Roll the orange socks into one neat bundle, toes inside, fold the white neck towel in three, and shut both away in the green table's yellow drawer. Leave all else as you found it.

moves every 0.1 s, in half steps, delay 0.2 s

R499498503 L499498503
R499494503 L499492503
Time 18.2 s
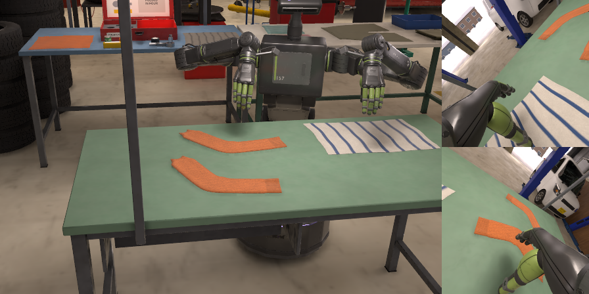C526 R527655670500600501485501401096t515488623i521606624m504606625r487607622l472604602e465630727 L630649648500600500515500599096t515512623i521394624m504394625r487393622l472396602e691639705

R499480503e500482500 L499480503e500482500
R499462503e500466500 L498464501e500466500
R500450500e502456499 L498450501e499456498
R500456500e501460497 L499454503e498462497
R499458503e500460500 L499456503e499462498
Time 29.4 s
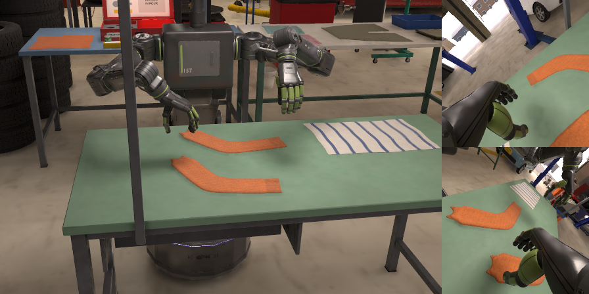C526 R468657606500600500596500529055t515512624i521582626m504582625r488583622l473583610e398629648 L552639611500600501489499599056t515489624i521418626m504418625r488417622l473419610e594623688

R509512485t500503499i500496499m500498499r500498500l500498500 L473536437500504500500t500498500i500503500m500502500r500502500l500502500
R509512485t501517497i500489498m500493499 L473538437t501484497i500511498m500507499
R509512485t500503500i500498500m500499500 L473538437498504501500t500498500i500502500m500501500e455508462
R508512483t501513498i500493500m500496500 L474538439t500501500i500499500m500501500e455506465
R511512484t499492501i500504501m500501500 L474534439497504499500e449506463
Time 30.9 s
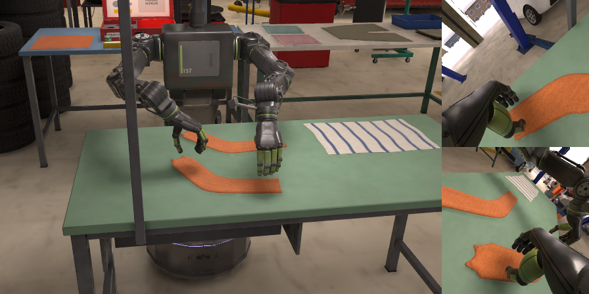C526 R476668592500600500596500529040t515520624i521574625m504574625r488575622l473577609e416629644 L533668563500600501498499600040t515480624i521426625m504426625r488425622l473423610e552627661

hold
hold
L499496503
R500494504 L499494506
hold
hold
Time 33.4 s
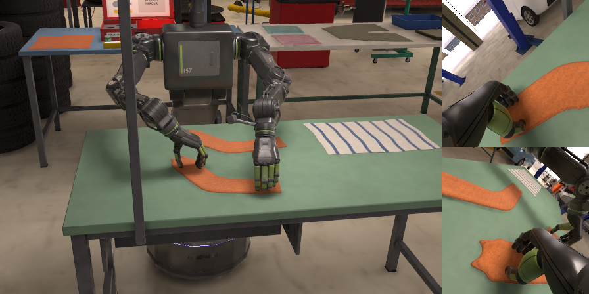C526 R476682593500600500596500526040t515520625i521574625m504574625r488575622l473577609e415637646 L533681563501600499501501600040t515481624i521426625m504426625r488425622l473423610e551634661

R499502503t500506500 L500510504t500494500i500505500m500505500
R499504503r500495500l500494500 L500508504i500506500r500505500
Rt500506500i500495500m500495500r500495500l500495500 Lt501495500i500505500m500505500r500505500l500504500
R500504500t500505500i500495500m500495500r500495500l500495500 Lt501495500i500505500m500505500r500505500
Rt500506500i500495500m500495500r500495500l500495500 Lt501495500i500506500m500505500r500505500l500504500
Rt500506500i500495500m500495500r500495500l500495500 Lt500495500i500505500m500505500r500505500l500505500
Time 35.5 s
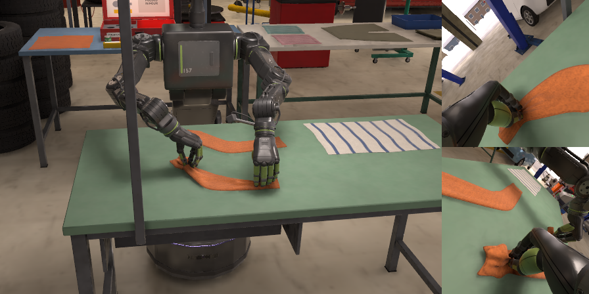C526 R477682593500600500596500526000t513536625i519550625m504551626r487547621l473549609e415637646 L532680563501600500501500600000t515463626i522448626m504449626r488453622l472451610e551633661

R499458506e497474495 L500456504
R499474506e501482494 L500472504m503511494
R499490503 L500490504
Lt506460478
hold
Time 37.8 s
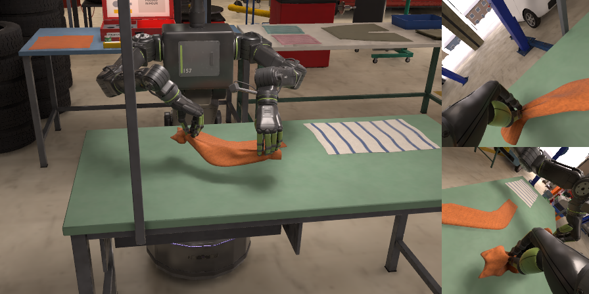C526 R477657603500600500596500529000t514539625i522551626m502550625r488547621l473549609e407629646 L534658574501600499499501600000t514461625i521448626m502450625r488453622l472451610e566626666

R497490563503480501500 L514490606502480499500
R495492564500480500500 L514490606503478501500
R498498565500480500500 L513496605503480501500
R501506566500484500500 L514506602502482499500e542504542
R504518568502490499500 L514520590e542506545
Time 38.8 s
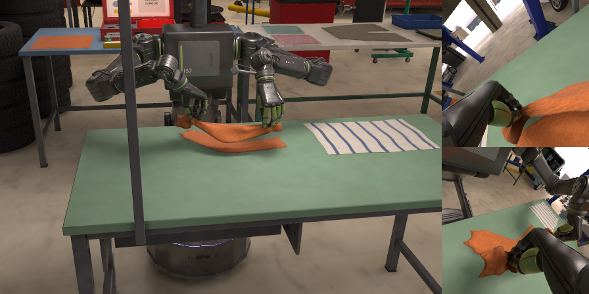C526 R478659637500600500585500553000t514540625i522551626m502550625r488547621l473549609e396636650 L541659625501600499472501596000t514461625i521448626m502450625r488453622l472451610e594632690

R505542530 L505540530
R503542524 L503540524
R502540522500500500500m504488494 L502540522
R501540521e494514509 L501538521
R501532516 L502530518498498501500
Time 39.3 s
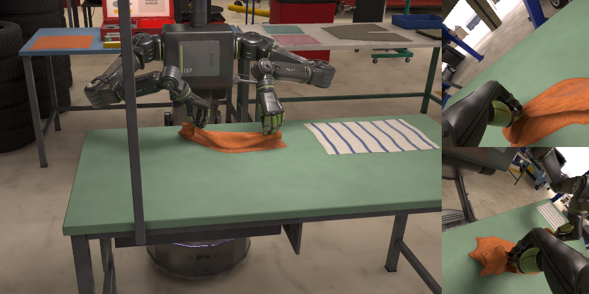C526 R480670647500600500585500553000t514540625i522551626m501550626r488547621l473549609e393644654 L542670634501600500472500596000t514461625i521448626m502450625r488453622l472451610e599637699

R500524512 L501522513
R500512507 L500510507500500500500
L499502503
hold
hold
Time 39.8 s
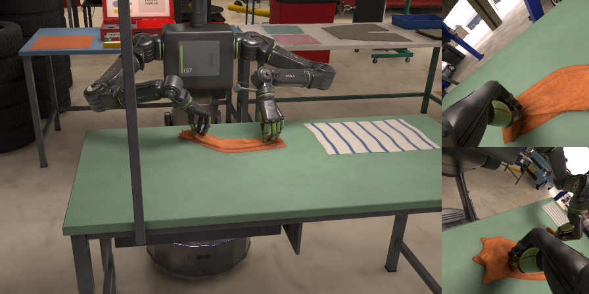C526 R480679651500600500585500553000t514541625i522552626m501550626r488547621l473549609e392647655 L543679639500600500472500596000t514461625i521448626m502450625r488453622l472451610e600639703

hold
hold
R496498500 L499498498
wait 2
R498500501
hold
Rt506539479r500501501 Lt506460479
R498496501t504526487i498487494m503496496r499508502l498506501 Lt504473487i499513494m503504497r499492501l498494501
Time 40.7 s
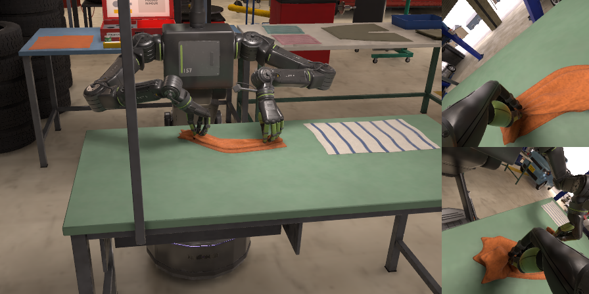C526 R480679651500600500585500553000t514541625i522552626m501550626r488547621l473549609e391647656 L543679638501600500472500596000t514461625i521448626m502450625r488453622l472451610e600639703

Rt502499497i499507499m502513499r499517502l497518502 L499496503t502501497i500491500m502487500r498480501l498484501
R499494503t501479500i500522499m501525500r499529501l499525501 L499494503t501521500i499478500m501476501r498473500l499476500
R499494503t501473500i499522499m501520499r500519499 L498492501t500525500i499477499m501480500r500478500l502477499
R498492501i499520499m501516499r501510498 L498492501t500523501i499481499m501485500r502489499
R498490501t500490500i499508500m501506499r501505499l502507499 L498490501t500509500i500493499m501493499r502495499l502493499
R498486501t500498500 L499480503t500501500
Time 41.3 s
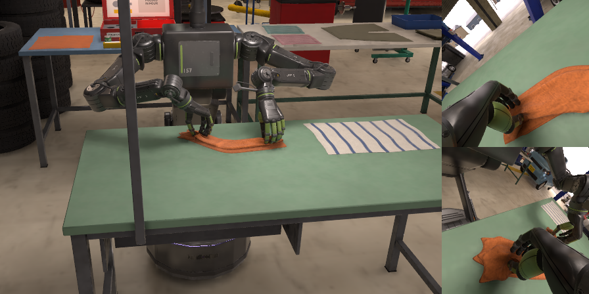C526 R480679651500600500585500553028t515526624i522569625m503571626r486572623l471572611e391647655 L543678638501600500472500596030t515475624i521431626m503430626r486428623l471429610e600639703

R499478503t500501500l501503499 L498468501500502500500m500499500
R499468503i500499500 L492458503500512500500
R498460501 L483452503500526500500
R496456498 L468456506500544500500e509474504
R490456492 L454468510500558500500
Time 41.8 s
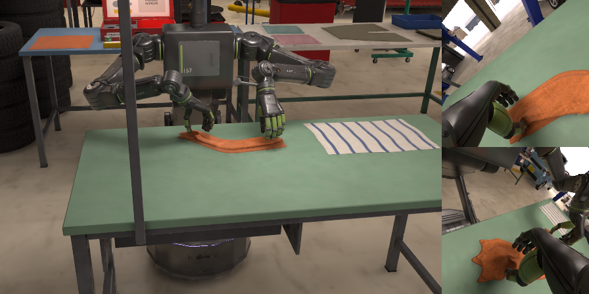C526 R480675651500600500585500553045t515517624i521577625m504576625r487576622l473579609e392645654 L543673638500600500474500596045t515483624i521423625m504423625r488423622l473422609e600637702

R480458475500506500500 L445478510500562500500
R469462461500512500500 L443482510500562500500
R461470452500514500500 L444484509500562500500
R457478449500512500500 L447486509500562500500
R457482446500512500500 L449486508500562500500
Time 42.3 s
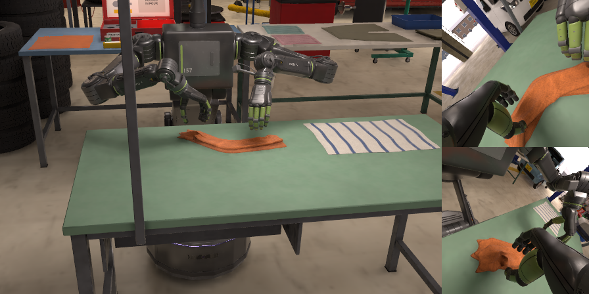C526 R476663646500600500587500550044t515517624i521576625m504576625r487577622l473579609e390639653 L531664640500600500526500597044t515483624i521423625m504424625r488423622l473422609e601633701

R458482448500514500500 L449486508500564500500
R458480448500514500500 L448488511500564500500
R458480448498512501500 L445492513500562500500
R458482448498512501500 L444496516500562500500
R458482448500514500500 L446500519500562500500
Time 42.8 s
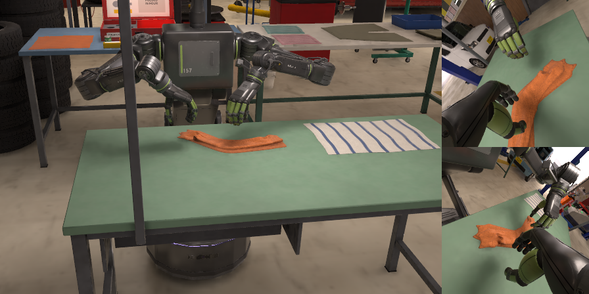C526 R465658631500600501592499538044t515517624i521576625m504576625r487577622l473579609e385635655 L516661642500600500575500566044t515483624i521423625m504424625r488423622l473422609e597633694

R459480450500512500500 L447502521500562500500
R459480450498512501500e494478499 L445506522500562500500e455508455
R460480447498514501500 L443510526500564500500e450508453
R458482448500514500500 L441512527498562501500
R459482450500512500500 L441512527499562503500
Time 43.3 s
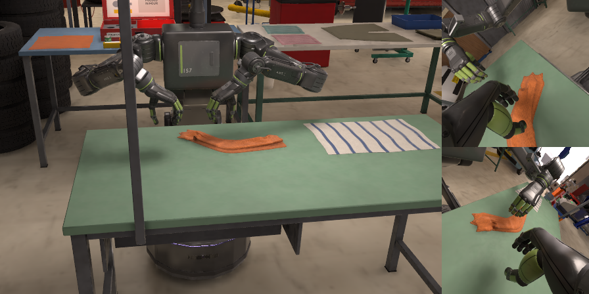C526 R454654616500600500596500527044t515517624i521576625m504576625r487577622l473579609e383631655 L501662646500600500599500514044t515483624i521423625m504424625r488423622l473422609e586636682

R461482449498512501500 L441512527500562500500
R461480449498512501500 L441510527500562500500
R462480450500512500500 L443510526500560500500
R469484461500510500500 L455508523500550500500
R479488473498508501500 L468506517500536500500
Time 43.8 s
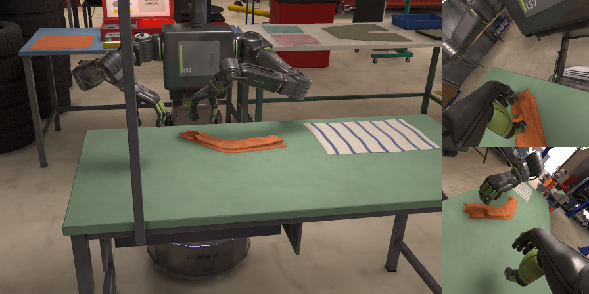C526 R443649601500600500599500515044t515517624i521576625m504576625r487577622l473579609e384626654 L485665653500600500590500456044t515483624i521423625m504424625r488423622l473422609e569639670

R493492488 L485502509500518500500
hold
hold
hold
L501498502
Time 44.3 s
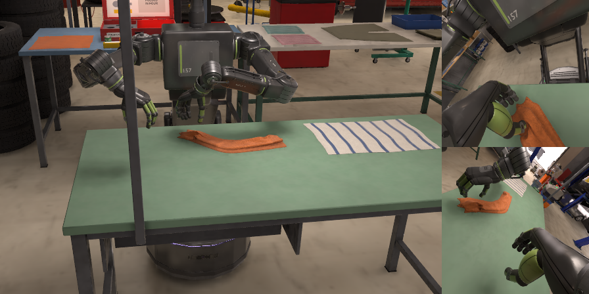C526 R438647594500600500600500510044t515517624i521576625m504576625r487577622l473579609e387623652 L477667656500600500574500433044t515483624i521423625m504424625r488423622l473422609e557640665

hold
hold
R504496502
hold
hold
R502498503
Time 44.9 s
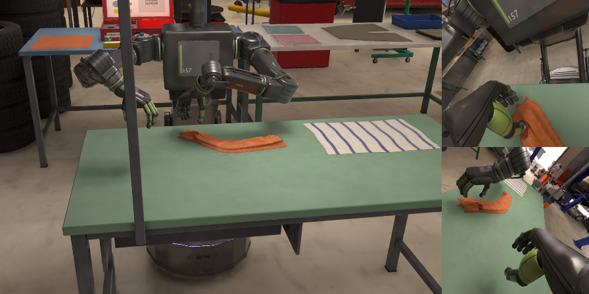C526 R438647594500600500600500510044t515517624i521576625m504576625r487577622l473579609e387623652 L477667656500600500574500433044t515483624i521423625m504424625r488423622l473422609e558640665

hold
L501506502
L502518499
L501532494500498500500
L500544493500496500500
L500544496498496501500
L500534500
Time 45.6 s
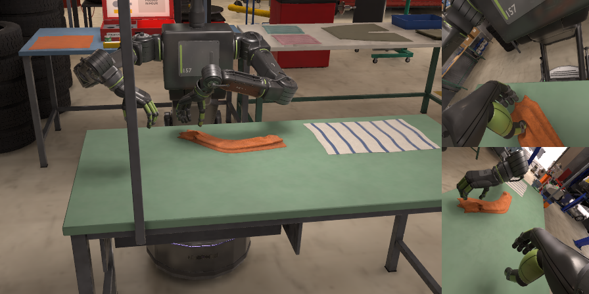C526 R438647594500600500600500510044t515517624i521576625m504576625r487577622l473579609e387623652 L477671655500600500575500434044t515483624i521423625m504424625r488423622l473422609e558642666

L501524502
L501516502
L500508500
hold
hold
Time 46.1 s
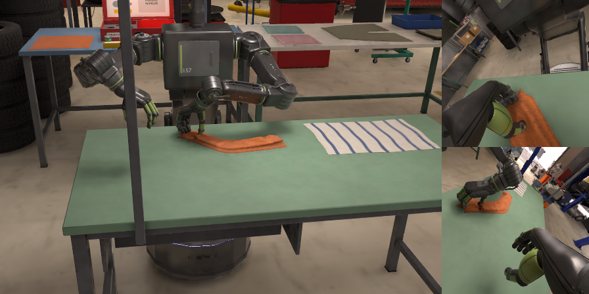C526 R438647594500600500600500510044t515517624i521576625m504576625r487577622l473579609e387623652 L477680654500600500576500435044t515483624i521423625m504424625r488423622l473422609e558647668

hold
L502502503t500495500i500505500m500505500r500505500l500505500
hold
L501502502t500495500m500505500r500505500l500505500
Lt500495500i500504500m500505500r500505500l500505500
Li500504500m500505500r500505500l500505500
Lt500495500i500504500m500505500r500505500l500505500
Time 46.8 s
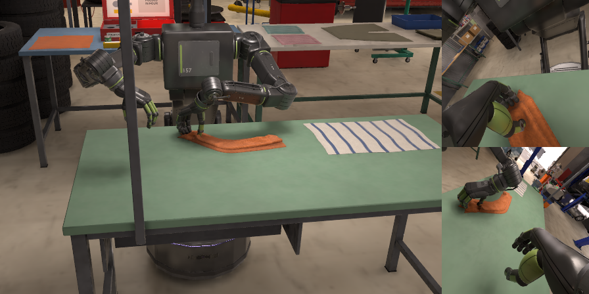C526 R438647594500600500600500510044t515517624i521576625m504576625r487577622l473579609e387623652 L477681654500600499576500435036t515480624i521428625m504429625r488428622l473426609e558647668

Lt500495500i500504500m500505500r500505500l500505500
Lt500495500i500504500m500504500r500505500l500505500
Lt500494500i500504500m500504500r500505500l500505500
Lt500494499i500504500m500504500r500505500l500505500
Lt500494499i500504500m500504500r500505500l500505500
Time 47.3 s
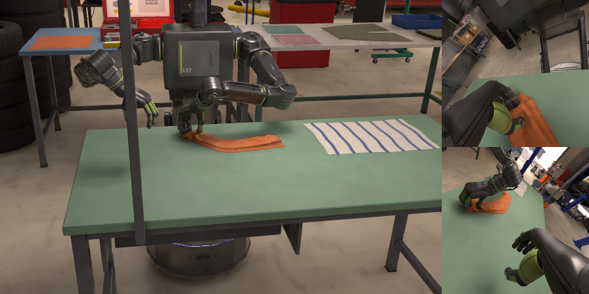C526 R438647594500600500600500510044t515517624i521576625m504576625r487577622l473579609e387623652 L477681654500600499576500435025t515475625i521434625m504436625r488435622l473434609e558647668

Lt500494500i500505500m500504500r500505500l500505500
Li500505500m500504500r500505500l500505500
Lt500496500i500505500m500504500r500505500l500505500
Lt500494500i500505500m500504501r500505500l500505500
Lt500493500i500506500m500504501r500505500l500505500
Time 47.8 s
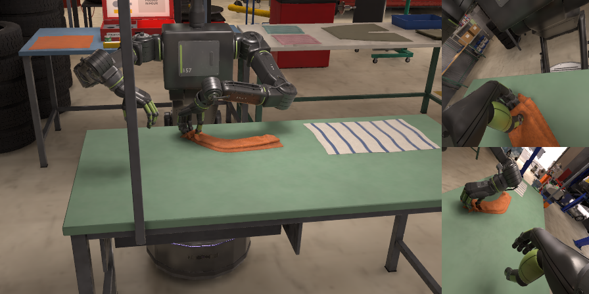C526 R438647594500600500600500510044t515517624i521576625m504576625r487577622l473579609e387623652 L477681654500600499576500435013t515469625i521440625m504441625r488443622l472442609e558647668

Lt501493500i500506500m500505500r500505500l500506500
L504502502503500501500t501491499i500507499m500506499r500506500
L506490499507500507500t501496499i500508499m500506500e508498502
L510476496511500514500i500508498m500506499
L520462487518500522500t502487496i499506498m500503498
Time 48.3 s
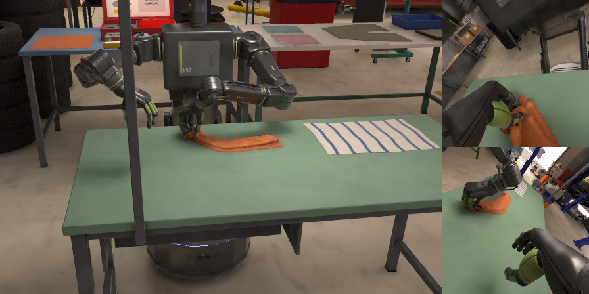C526 R438647594500600500600500510044t515517624i521576625m504576625r487577622l473579609e387623652 L477681654500600499576500435005t514466626i521445626m504446626r488449622l472449610e558647668

L531456478525500529500t503471490i498512495m500505496
L541466467530500533500t505459481i497518491m501508494
L547484462531500535500t506456478i497522489m501511494
L546508464531500535500
L538526470528502534500t506460478
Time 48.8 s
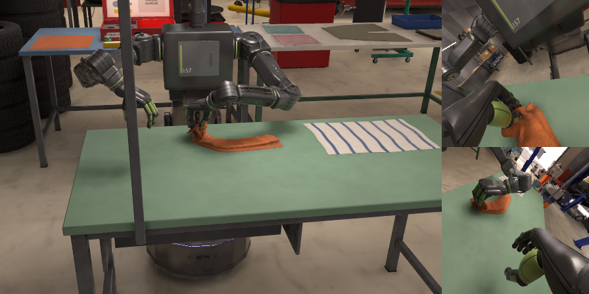C526 R438647594500600500600500510044t515517624i521576625m504576625r487577622l473579609e387623652 L482672650478596518573528438001t514463625i522447626m504448626r488453622l472451609e562649670

L523532481523502526500m500513493
L514528492516500518500
L506514499508500509500
hold
L499500503
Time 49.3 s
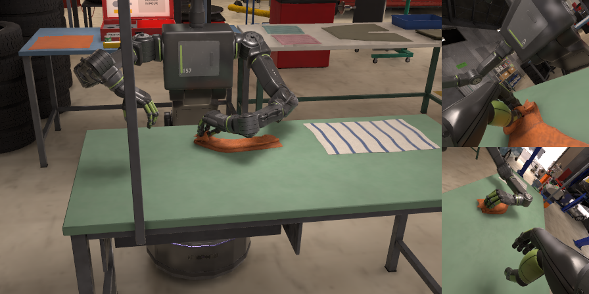C526 R438647594500600500600500510044t515517624i521576625m504576625r487577622l473579609e387624652 L490677643453580539560561448000t513460625i522447626m504446627r488453622l472451609e560657674

Lm501514493
L501500502
Lt507461479
Li497524489
hold
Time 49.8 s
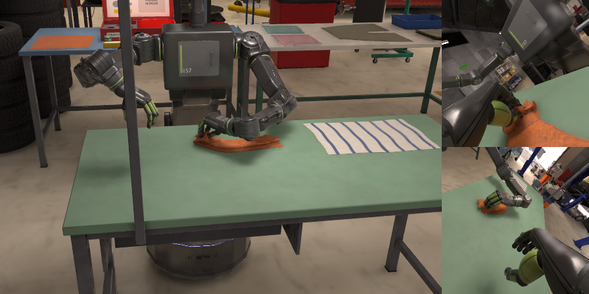C526 R438647594500600500600500510044t515517624i521576625m504576625r487577622l473579609e387624652 L490678644453579540560562449000t513460624i522447626m502447626r488453622l472451609e559658674

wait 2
L501498502t507463481i498523490m504512494r500499500l500499500
L503496501t505480491i499510496m503503497r499492500l498492501
L504496500t503506499i500491500m501489499r499483501l499481501
L506494499t502519500i499483500m501484499r500481500l500479500
L507492496t502522500i500482499m501483499r500481500
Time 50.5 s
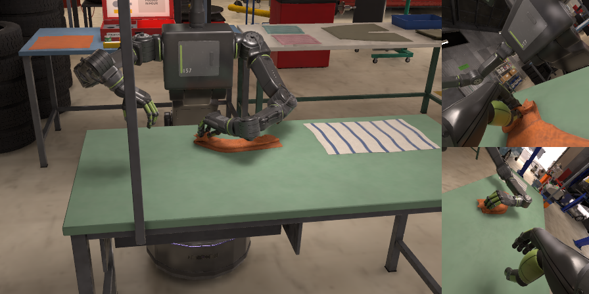C526 R438647594500600500600500510044t515517624i521576625m504576625r487577622l473579609e387624652 L490678643453579539560562449000t513459624i521445627m503445627r487449622l471447610e559657673

L508490495t501518500i500485497r501489499l501493499
L511486495496500498500t500507500i500495499m500495500l501495499
L513478494493500493500t500501500m500499500
L514466492485500483500t500498500m500501500
L510456494477500474500i500501500e520450483
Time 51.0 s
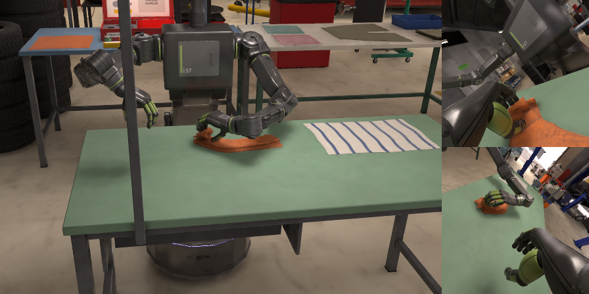C526 R438647594500600500600500510044t515517624i521576625m504576625r487577622l473579609e387624652 L492676642453579539560561448039t515480624i521426625m504427625r487428622l472428609e560656673

L497454507470500467500t500499500i500501500
L484460519467500462500
L476474526466500460500
L477490528465498458500
L477508531464498461500
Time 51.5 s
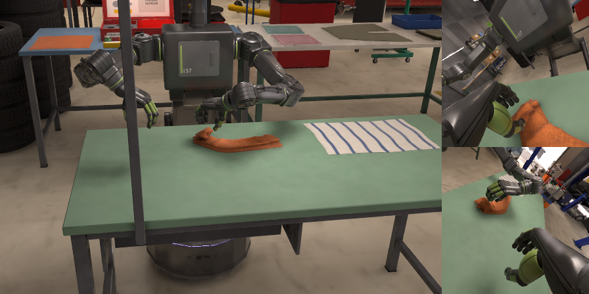C526 R438647594500600500600500510044t515517624i521576625m504576625r487577622l473579609e387624652 L492666642480596517573526437036t515479624i521428625m504428625r488428622l472425609e564644669

L478518533465500463500
L482518528472500470500
L488512519480500479500
L495506510491500489500
hold
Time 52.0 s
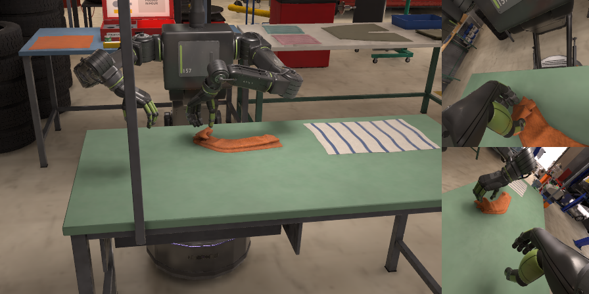C526 R438647594500600500600500510044t515517624i521576625m504576625r487577622l473579609e387624652 L487669648513598488575482436036t515479624i521428625m504428625r488428622l472425609e562636666

L502498503500500500500
hold
L501498502
L495504503500494500500
L488510503500486500500
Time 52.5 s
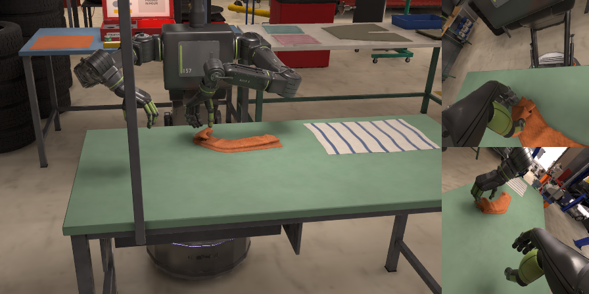C526 R438647594500600500600500510044t515517624i521576625m504576625r487577622l473579609e387624652 L487670648517598485574478437036t515479624i521428625m504428625r488428622l472425609e561635665

L480520505500478500500e498508501
L475526506500472500500e496508500
L480530505500476500500
L489530505498484501500
L497522502498492501500
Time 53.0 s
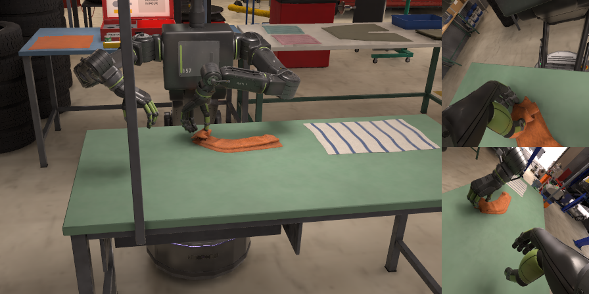C526 R438647594500600500600500510044t515517624i521576625m504576625r487577622l473579609e387623652 L483674649519597488583478449036t515479624i521428625m504428625r488428622l472425609e560636665

L501514502
L501508502
hold
hold
hold
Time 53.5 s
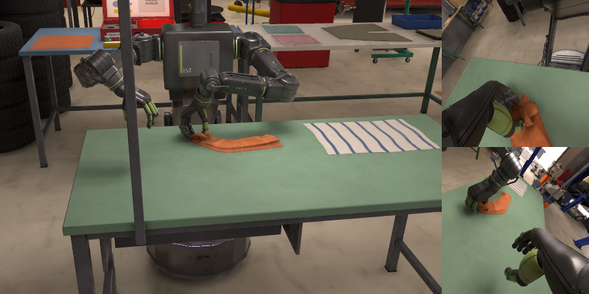C526 R438647594500600500600500510044t515517624i521576625m504576625r487577622l473579609e387623652 L481680649520597489586477455036t515479624i521428625m504428625r488428622l472425609e559639666

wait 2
Lm500499501
hold
Lm500498501
Lt499500501
Lm499498500
L501500502498500497500t500495500i500505500m500505500r500505500l500506500
L503500501495500492500t500493500
L503498501492500486500t500493499i500505500r500505500
L501498502492500484500t500494500i500506500m500505500r500505500l500505500
L501498502492500484500t500495500i500505500m500505500r500505500l500505500
L503500501491500485500t500495500i500506500m500505500r500505500l500505500
L504500502491500485500t500495500i500506500m500505500r500505500l500505500
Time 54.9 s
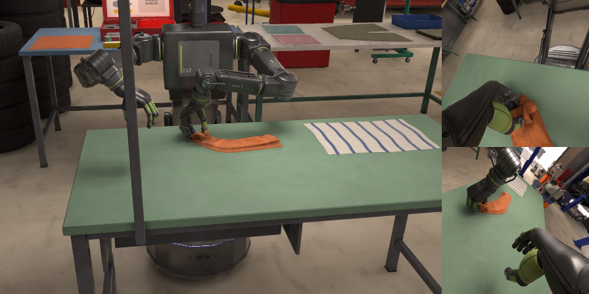C526 R438647594500600500600500510044t515517624i521576625m504576625r487577622l473579609e387623652 L482680649527595485585469456025t515473625i521433625m504433625r488433622l472431609e557636664

L504500502492498484500t500494500i500506500m500505500r500505500l500505500
L503500501492500484500t500494500i500506500m500505500r500505500l500505500
L503500501491500485500t500493499i500507499m500505500r500505500l500505500
L503502501491500485500t500492499i500508499m500505500r500505500l500505500
L504502500492500484500t500492499i500508499m500506500r500505500l500505500
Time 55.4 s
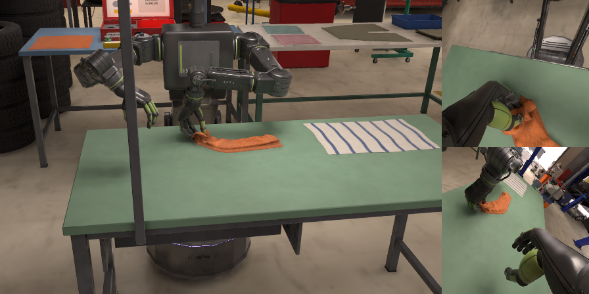C526 R438647594500600500600500510044t515517624i521576625m504576625r487577622l473579609e387623652 L483680649543588478578452460011t515468625i521441626m504441626r488441622l472440609e551632661

L504502500491500485500t500494499i500507499m500506499r500505500l500505500
L504504502492500486500t500497499i500508498m500507499r500506500l501505500
L506496501497500495500m500507499r500506500l501505500
L508484497505500508500m500507499
L513470494513498525500t502479494i499508497m500504497
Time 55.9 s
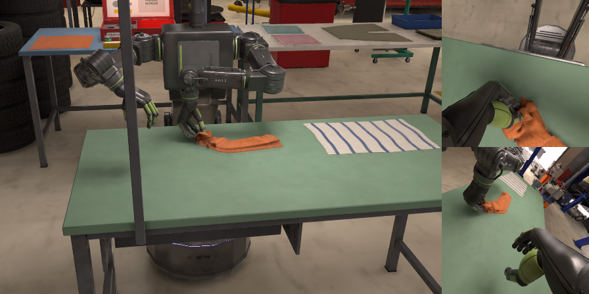C526 R438647594500600500600500510044t515517624i521576625m504576625r487577622l473579609e387623652 L484680648555579471570438464004t515467626i521448626m504447626r488449622l472447609e546629660

L518458491519498538500t503465486i498515493m501507495l500501500
L524454485522498543500t505455477i497521489m501510493
L531458481524496546500
L536466478524496546500t506459478
L538474474521498546500m503511494
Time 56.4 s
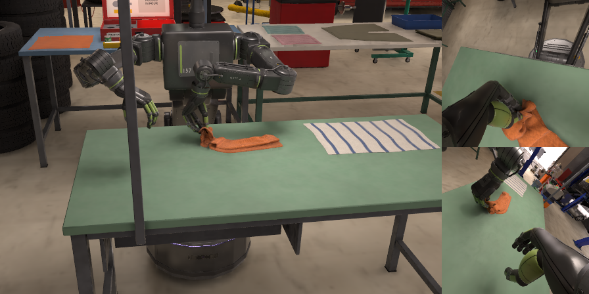C526 R438647594500600500600500510044t515517624i521576625m504576625r487577622l473579609e387623652 L487673646534592483583462459000t514463625i520449626m503448626r488453622l473451609e558631663

L540484473521498546500
L541494472522496547500t506459479
L540502473522496547500i497524488m502512493e529540531
L537510477521498546500
L532518480521498546500
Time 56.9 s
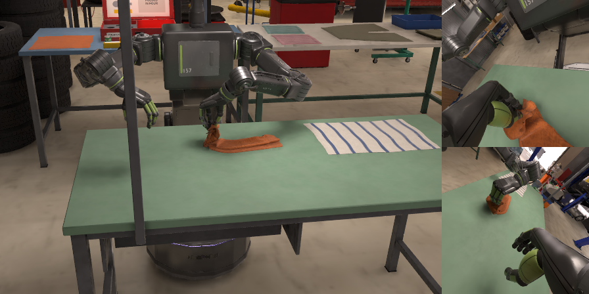C526 R438647594500600500600500510044t515517624i521576625m504576625r487577622l473579609e387624652 L495667639491600503591510459000t515462625i522448626m503448626r488453622l473451609e572641673

L525526484522498547500
L517528489519498542500t505461478
L511522495513498532500
L504512500507498519500
L501504502
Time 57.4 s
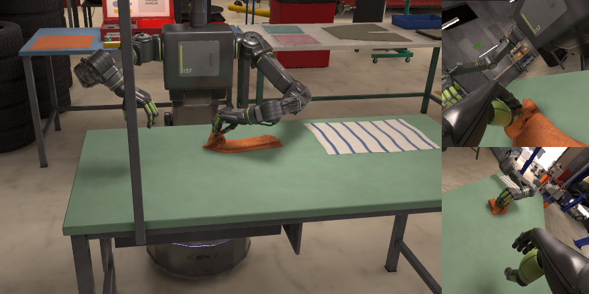C526 R438647594500600500600500510044t515517624i521576625m504576625r487577622l473579609e387624652 L501672635453586519579551467000t515460625i522447627m505447627r488453622l473451609e573654680

L499500503501500502500
hold
hold
hold
L501498502
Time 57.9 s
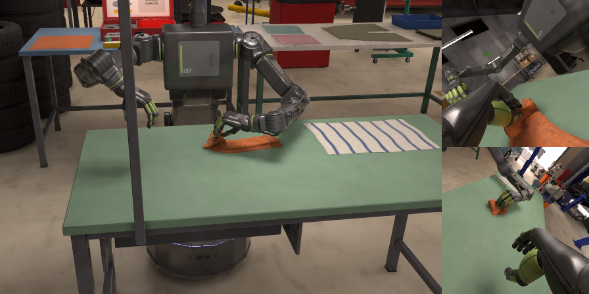C526 R438647594500600500600500510044t515517624i521576625m504576625r487577622l473579609e387624652 L502674634442579523573562470000t515460625i522447627m505447627r488453622l473451609e572657681

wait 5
L501498502t504466482i497522490m500511494r500498500l499498500
Lt502486493i499504498m499499497r500492500l498490501
L504496500t500511500i499488500m499490498r499482500l498480501
L507494500t500520500i499482499m499485499r500480500l500479500
L509492499t500522500i499481498m500485499r501486500
L509490499t500514500i500489499m500488500r501490500l501492499
L512484497498500497500t500504500m500495500r500494500l501496500
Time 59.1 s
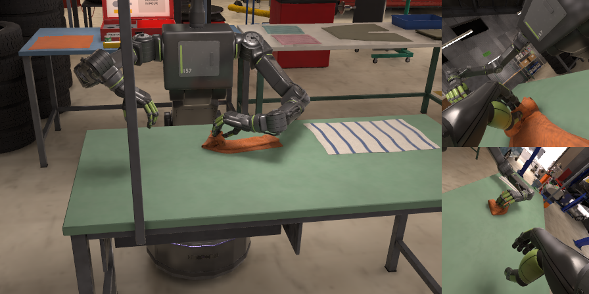C526 R438647594500600500600500510044t515517624i521576625m504576625r487577622l473579609e387624652 L502674634442579523573562470006t515462624i521441626m504441625r487441622l470437610e572657681

L516478495495500489500t500499500i500501500
L516466495491502477500i500501500l501499500
L511458498484504467500e513446480
L494460506481506458500e510438478
L478468514479508454500
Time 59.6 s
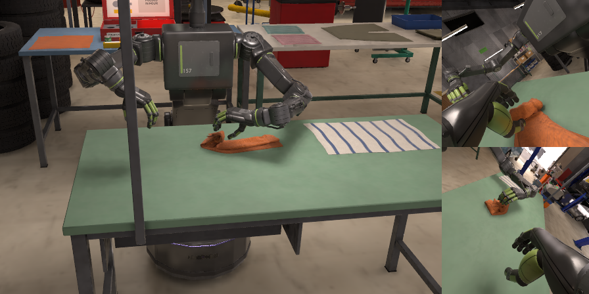C526 R438647594500600500600500510044t515517624i521576625m504576625r487577622l473579609e387624652 L506669632450584520578554468036t515479624i521427625m504428625r488427622l472425610e574652679

L464482522478508453500
L459498528476510454500
L454510536474512455500
L453516538474512455500
L461516531480510463500
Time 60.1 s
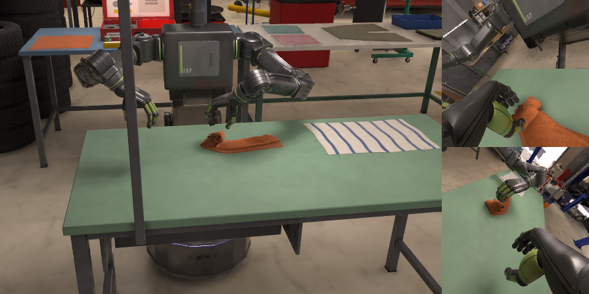C526 R438647594500600500600500510044t515517624i521576625m504576625r487577622l473579609e387624652 L502663635486599506589516456036t515479624i521428625m504428625r487427622l473425609e573638672

L473510524485508476500
L487504513493504488500
L497500507
hold
hold
